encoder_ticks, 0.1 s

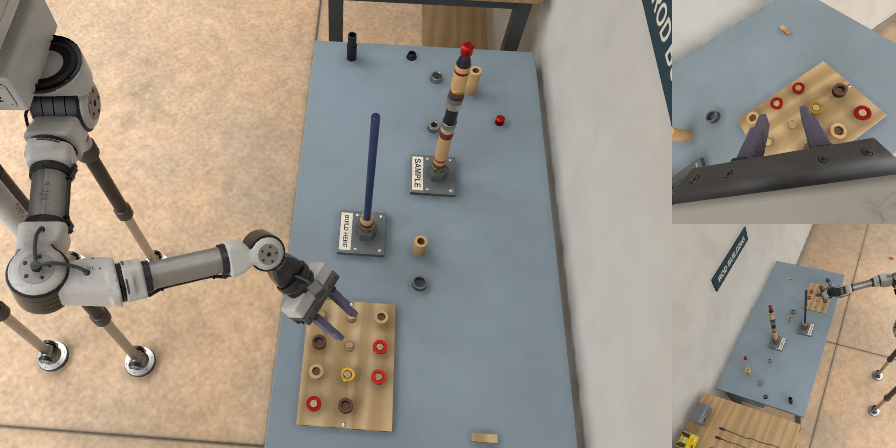R joints 88 90 -103 110 -140 53 71, 769 -332 114, 66 -34 -67, -46 -89 -1, 44. Torso joints 587. Base. Camera 765 -770 1267, -1 49 -87, 100 3 0
3053,3077,878,3305,460,2648,2853,44,587,0,0,2048

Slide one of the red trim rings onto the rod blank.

2985,3047,879,3172,458,2651,2858,44,587,0,0,2048
